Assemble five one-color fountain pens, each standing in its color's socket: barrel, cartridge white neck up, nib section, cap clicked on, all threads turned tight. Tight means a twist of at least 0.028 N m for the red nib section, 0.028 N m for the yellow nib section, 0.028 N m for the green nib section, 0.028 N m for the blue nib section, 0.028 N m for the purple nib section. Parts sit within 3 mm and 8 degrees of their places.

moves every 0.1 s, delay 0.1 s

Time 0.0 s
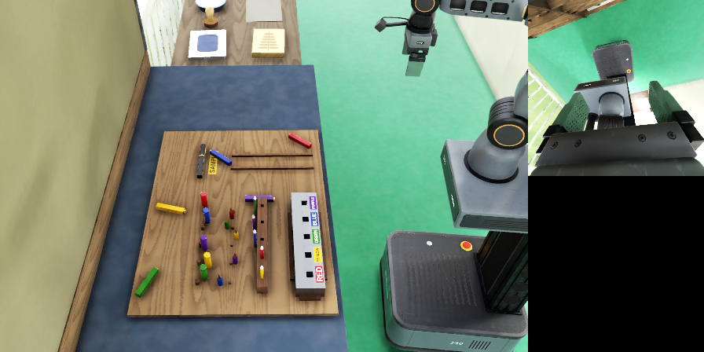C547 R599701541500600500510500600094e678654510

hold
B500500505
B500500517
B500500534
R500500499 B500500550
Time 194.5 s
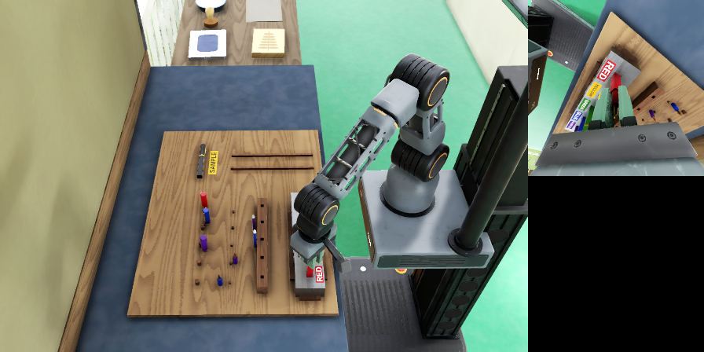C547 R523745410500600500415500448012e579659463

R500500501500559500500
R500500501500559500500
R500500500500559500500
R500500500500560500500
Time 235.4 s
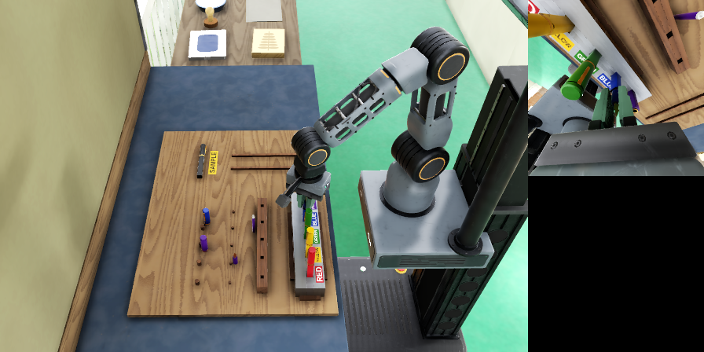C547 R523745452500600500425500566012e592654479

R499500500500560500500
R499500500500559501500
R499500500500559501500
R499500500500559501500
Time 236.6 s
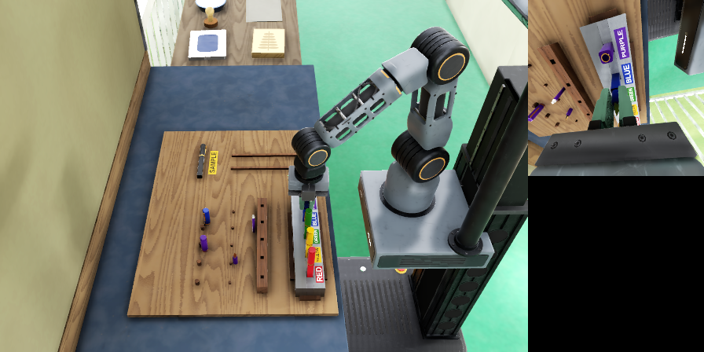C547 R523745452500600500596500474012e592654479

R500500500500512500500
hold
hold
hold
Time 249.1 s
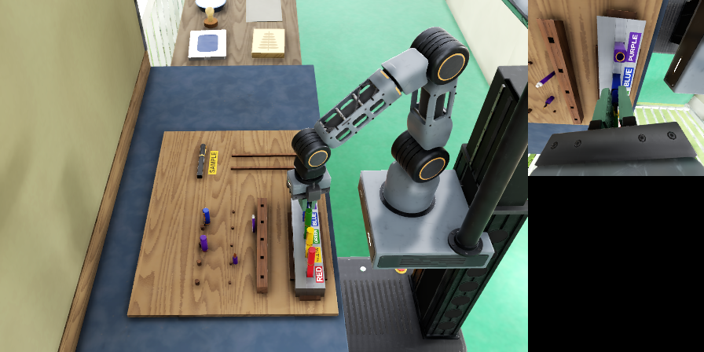C547 R523745452500600501600500506012e592654479

R500501500500559500504
R499501500500555501515
R499500500500535501500
hold
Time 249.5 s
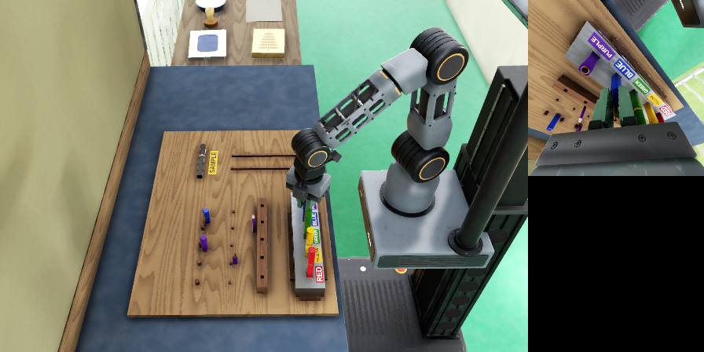C547 R523745452500600501573500432020e591654479

hold
hold
hold
R500487500
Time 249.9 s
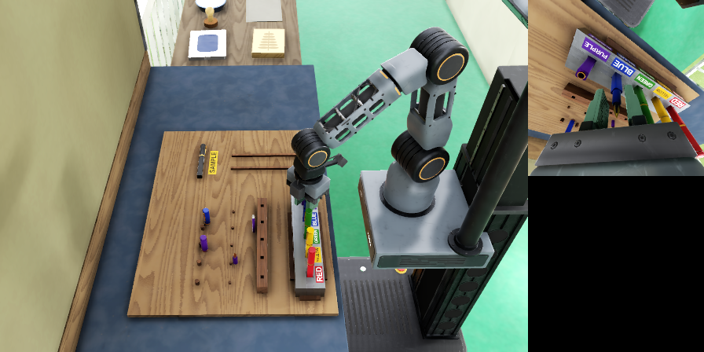C547 R522745452500600501570500429027e591654479

R500474500
R500470500
R497473500
R484483501500497500500
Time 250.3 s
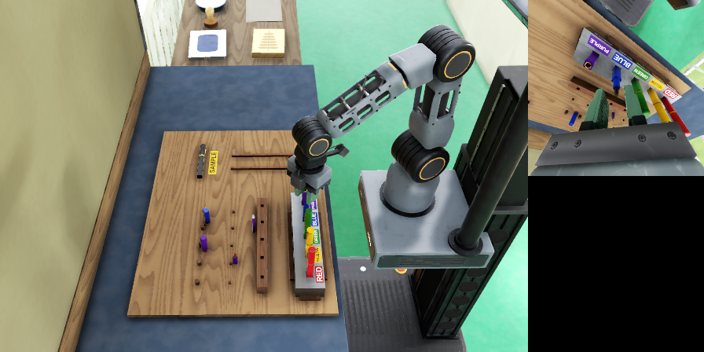C547 R522734452500600501570500429027e596653481

R468494503500494500500
R454503504500487500500
R448507504500481500500
R446510504500478500500
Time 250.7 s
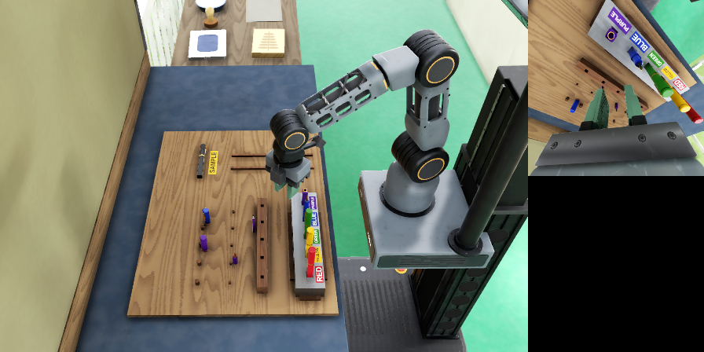C547 R504733453500600501582500443027e581655477

R445513504500477500500
R445515505499477501500
R446516505499477501500
R447518504500477501500
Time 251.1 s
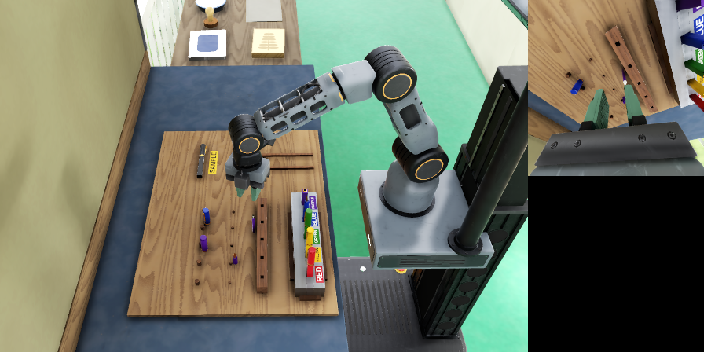C547 R481739456500600500597499474027e560664473

R447520503500478500500
R452523503500481500500
R459525504500485501500
R473524502500491501500
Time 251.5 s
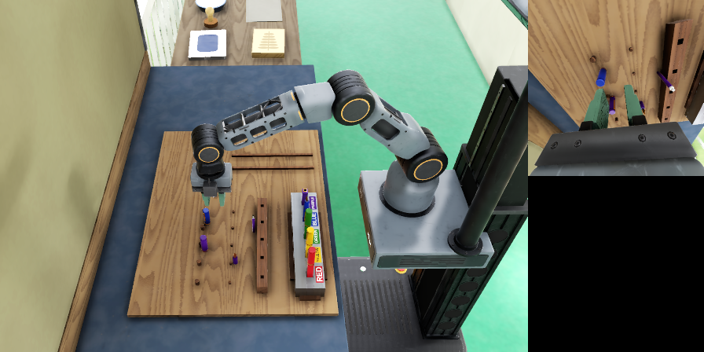C547 R460749457501600500600499502027e542680472

R487519500500496501500
R496511500
hold
hold
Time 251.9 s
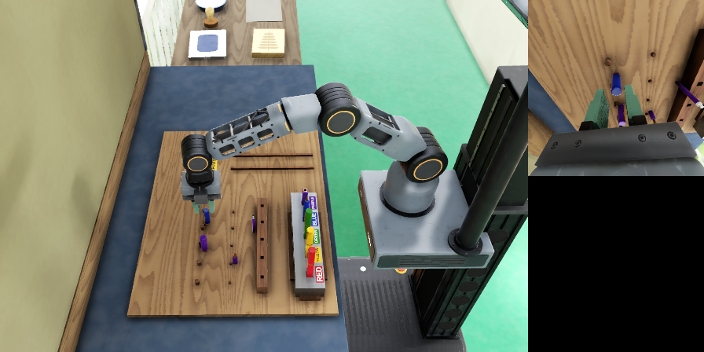C547 R457754458500600500600500505027e538684472

hold
hold
R500506500
R500512500
R500516500
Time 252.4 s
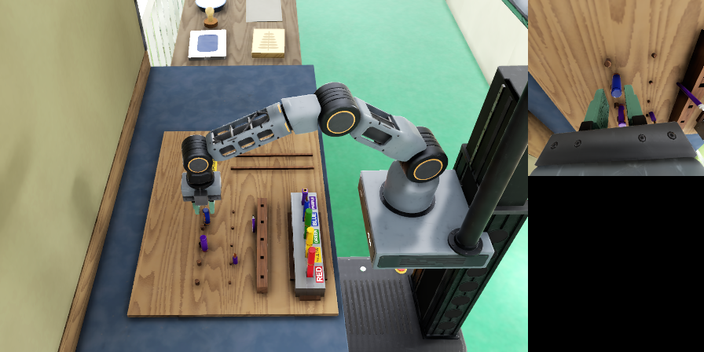C547 R457757458500600500600500505027e538684471

R500516500
R500513500
R500509500
R500505500
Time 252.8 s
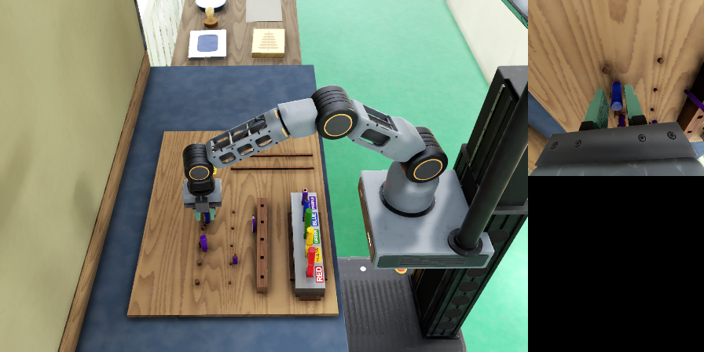C547 R457763458500600500600500505027e537686471

hold
hold
R500500501500500500473
hold
R500500500
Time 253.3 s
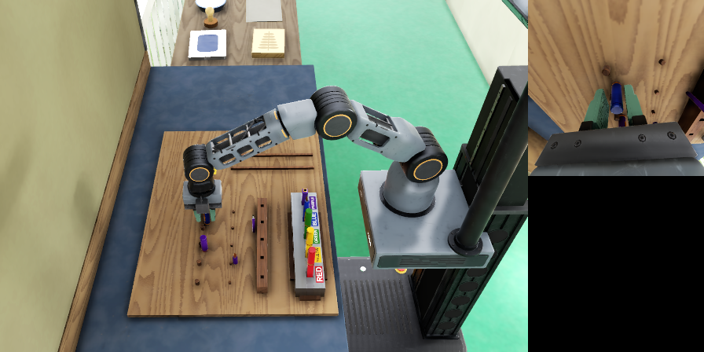C547 R457763458500600500600500505024e536686471

hold
hold
hold
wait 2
R504487500500499500500
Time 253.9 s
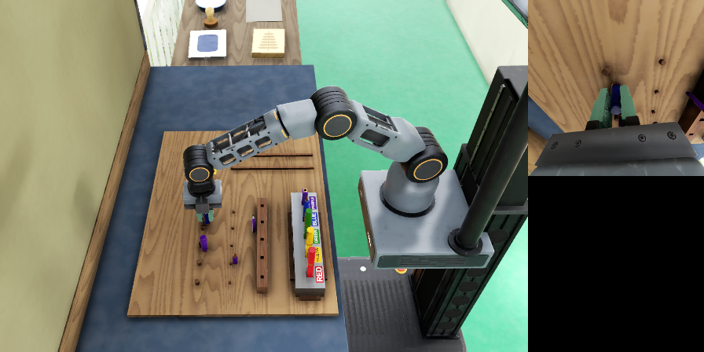C547 R457763458500600500600500505016e536686471

R510474499500497500500
R523465498500491500500
R534463497500485500500
R542464497500481500500
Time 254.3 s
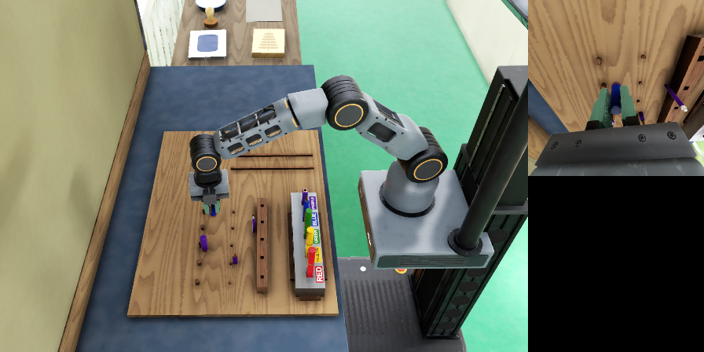C547 R466750457499600500598501518016e546675472

R546467497500480499500
R548471496500480499500
R550473496500480499500
R552475496500479499500
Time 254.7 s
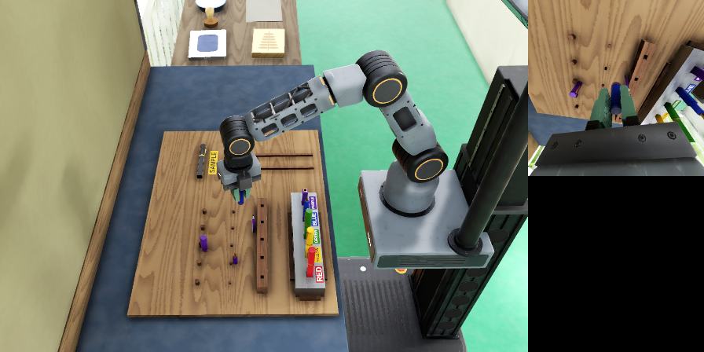C547 R486736455499600500588501547016e566661474

R552477496500479499500
R552479495500480499500
R552481496500481499500
R549484496500484499500
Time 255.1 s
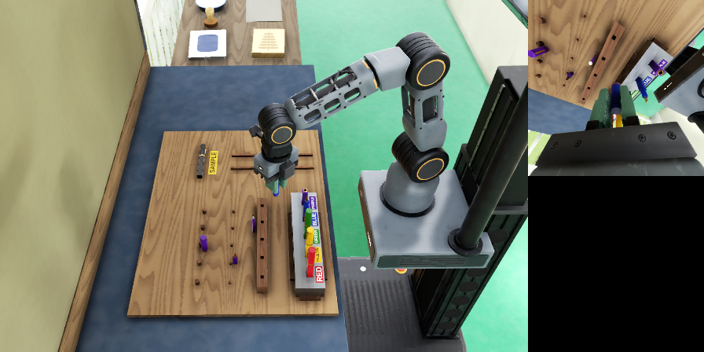C547 R509727453500600500570500571016e587654478

R543489497500489499500
R530498498500494499500
R517504499
R506504499
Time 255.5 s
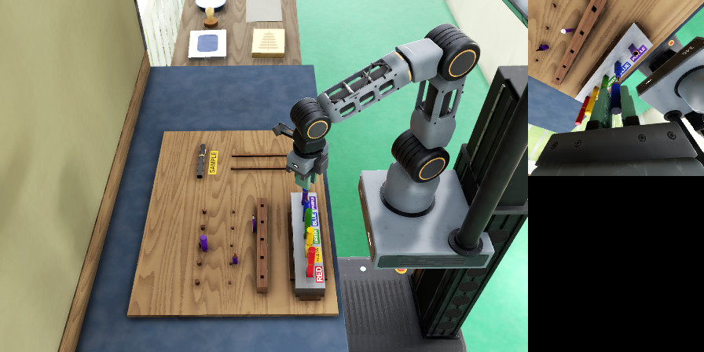C547 R522725452500600500562500578016e599653482

R501502499500500500500
hold
hold
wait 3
R500504501500500499500
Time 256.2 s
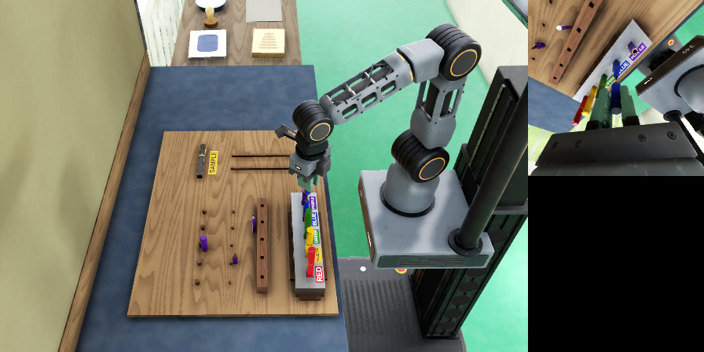C547 R523726452500600500562500578016e599653482

R499508501498500498500
R498512502496500495500
R498515502494500493500
R498515502495500494500
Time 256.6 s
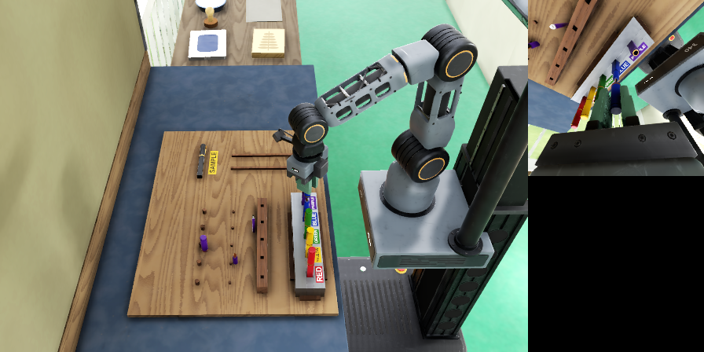C547 R522731452507600494562500578016e595653481

R498513501497500496500
R499512500
R500510500500500500500
R503509499505500506500
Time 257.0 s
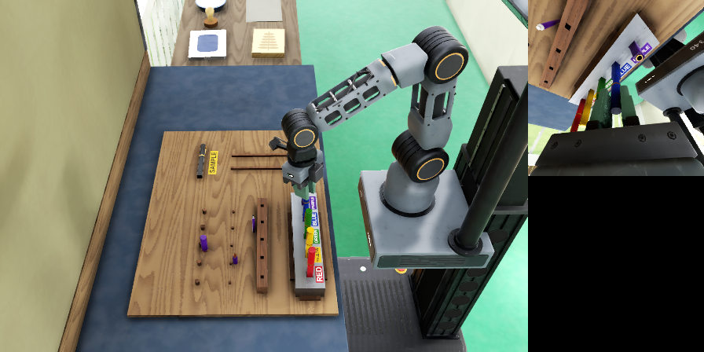C547 R522736452511599492562500578016e592654480

R504509497509500511500
R503510497507499509500
R501511500
R500512501
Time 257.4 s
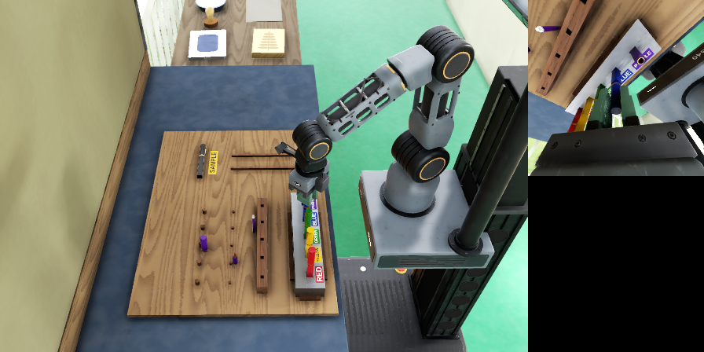C547 R523740452500600501562500579016e594653480

R500513501
R500514500
R500513500
R500508500
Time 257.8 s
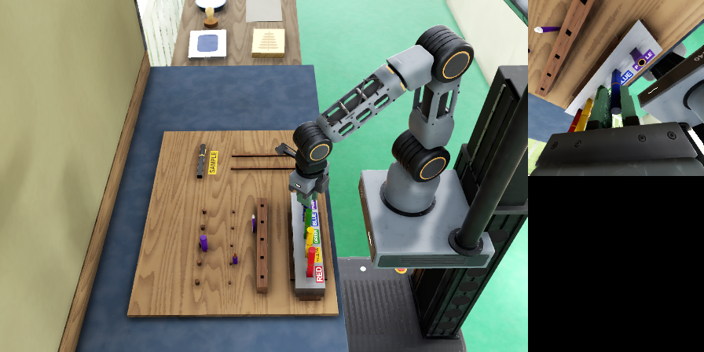C547 R523740452499600501562500579016e594653480

R500503501
R500498501
R500494501
R500494500
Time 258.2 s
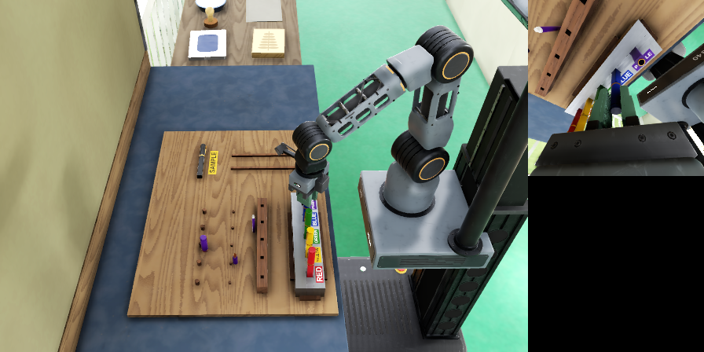C547 R523739452500600500562500579016e595653481

R500497500
hold
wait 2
R500503500
R500505500500501500511
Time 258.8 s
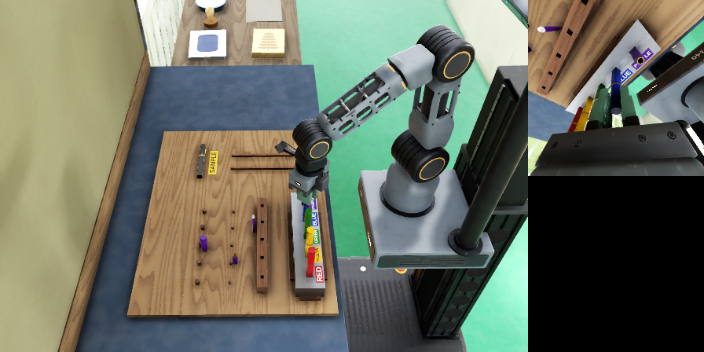C547 R523739452500600501562500579016e595653481

R500504500
R500502501500500500500
hold
R500500500
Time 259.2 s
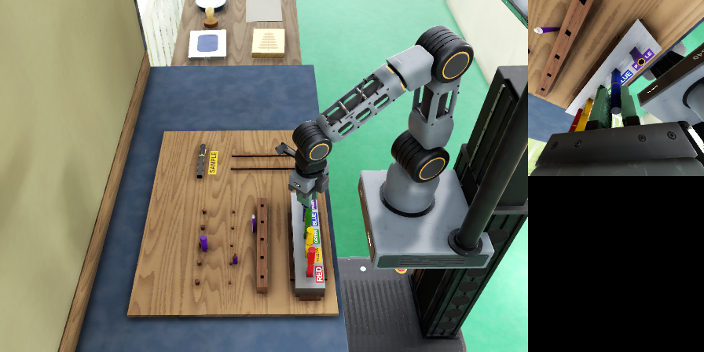C547 R523740452500600501562500578026e594653480

hold
hold
hold
R500487500
R498475500500499500500
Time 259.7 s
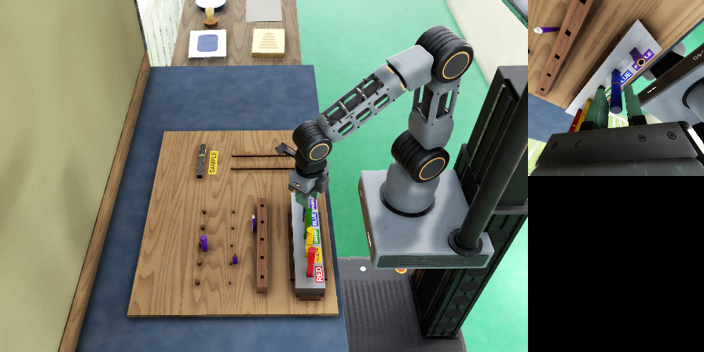C547 R523738452500600501562500578027e595653481

R489472499500494500500
R477477498500488500500
R462491497500478500500
R452505496500469500500
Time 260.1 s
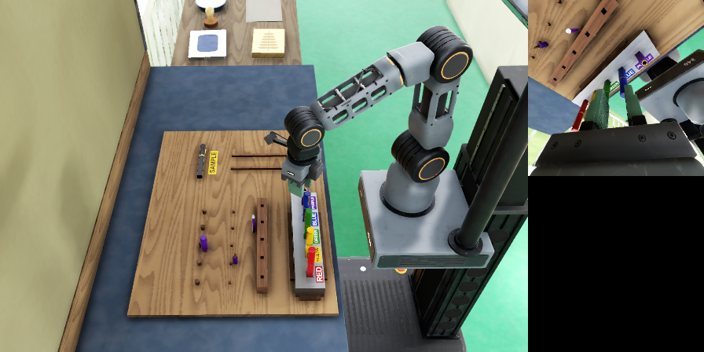C547 R513729451500600500546500589027e590654479

R448517495500465500500
R451526495500465500500
R461532497500469500500
R471535498500474500500
